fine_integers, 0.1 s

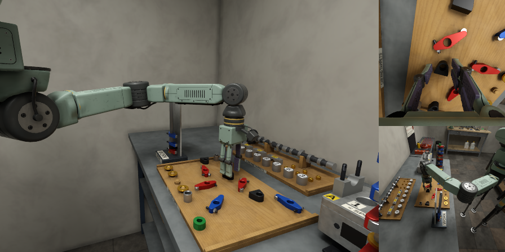R 706 -273 51, 0 0 -100, -98 18 0, 43. Base. Camera 138 -583 327, 73 65 -21, 66 -75 0
70604,-27308,5101,-20175,24079,-15,4335,0,0,0

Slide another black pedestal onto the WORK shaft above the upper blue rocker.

70542,-27386,4201,-20167,24086,-31,4332,4,0,0
